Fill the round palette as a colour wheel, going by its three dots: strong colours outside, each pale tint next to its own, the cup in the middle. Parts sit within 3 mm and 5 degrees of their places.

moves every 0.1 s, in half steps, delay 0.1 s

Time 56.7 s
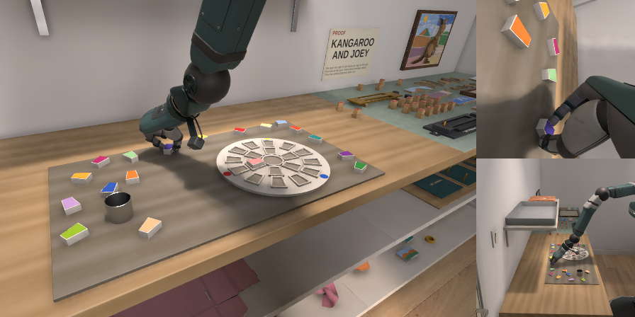C529 R465572402507587548402496520007t515530624i516561625m507544571e524452341

R499498510442566524500m500500497
R503500508448570529500
R506500508456572533500m500500497
R508502507460572540500
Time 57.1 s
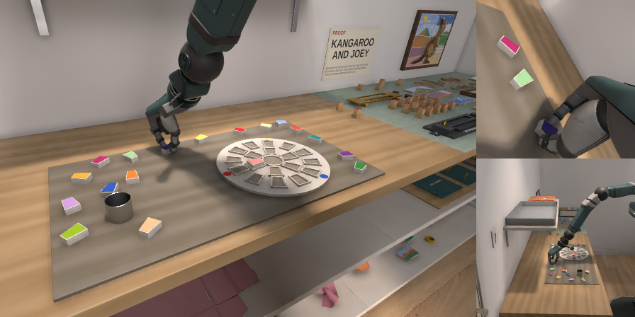C529 R465572402502600507424497565007t515530624i516561626m507544568e526451343

R509504505466572545500
R510506504473570553500
R511506502477566560500
R513508498483560565500
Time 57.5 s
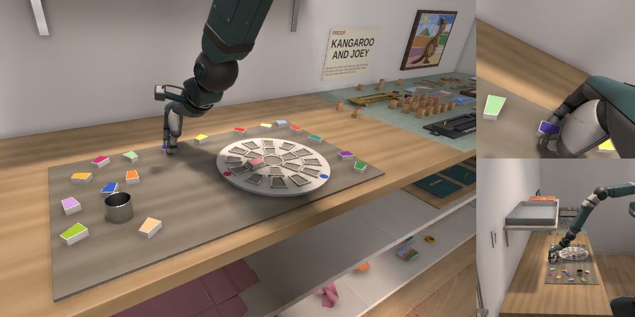C529 R465573402467594492467497594007t515531624i516561626m507544566e528452345

R511510496488552569500
R510510495494536556500
R507508498497522540500t501504500i501495499
R503504500500510521500t500501500i500498500
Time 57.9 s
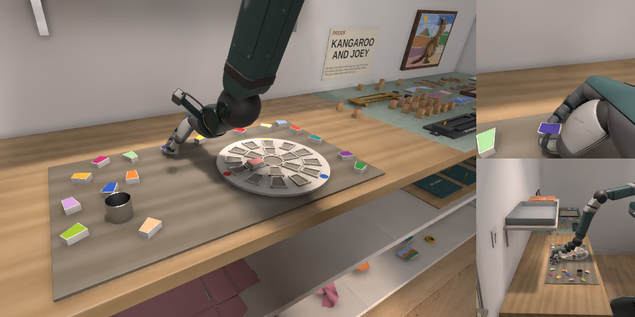C529 R466573402430571502500498600007t516531624i516561626m507544566e529458345

R503498500t500499500i500501500
R500488500502500501500t499497500i499503500
R500478500t500501500i500499500
R499480502501496493500t500499500i500501500
